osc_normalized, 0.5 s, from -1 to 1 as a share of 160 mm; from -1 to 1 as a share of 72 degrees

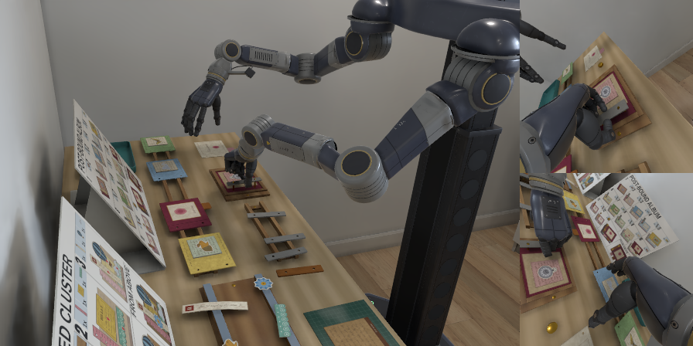R 507 -360 140, 5 -2 -100, 76 65 2, 96, tips 15 -12 123, 21 106 124, 4 106 125, -13 107 122, -28 104 102. L 443 -184 28, 5 -3 -100, -2 100 -3, 8, tips 17 -29 106, 18 -60 108, 6 -44 66, -10 -42 59, -21 -40 54. Base. Camera 815 923 639, -32 -84 -44, -94 33 4

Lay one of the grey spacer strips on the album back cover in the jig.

[0.000, 0.000, 0.000, 0.000, 0.000, 0.000, -1.00, 0.000, 0.000, 0.000, 0.000, 0.000, 0.000, 0.000, 0.000, 0.000, 0.000, 0.000, 0.000, 0.000, 0.000, 0.000, 0.002, 0.000, -0.008, 0.000, 0.000, 0.000, 0.89, 0.000, 0.000, 0.000, 0.000, 0.000, 0.000, 0.000, 0.000, 0.000, 0.000, 0.000, 0.000, 0.000, 0.000, 0.000, 0.000, 0.000, 0.000]
